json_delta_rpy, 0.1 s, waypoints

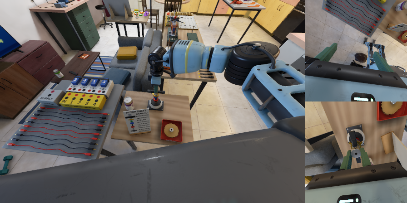R 581 -101 187, 0 1 -100, -97 25 0, 26. L 309 430 510, 0 0 -100, 0 -100 0, 110. Base. Head -9 55. Camera 171 -12 652, 56 -9 -82, -16 -99 0

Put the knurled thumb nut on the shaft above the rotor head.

{"right": {"position": {"x": -0.3, "y": 0.0, "z": 2.0}, "rotation": {"roll": -0.5, "pitch": 0.5, "yaw": -10.8}, "grip": 0.13}, "left": {"position": {"x": -0.2, "y": -0.1, "z": -0.7}, "rotation": {"roll": -0.1, "pitch": -0.2, "yaw": -0.1}}, "base": {"forward": -0.1, "left": -0.2, "turn_left": 0.0}, "head": {"pan": 0.2, "tilt": -0.1}}
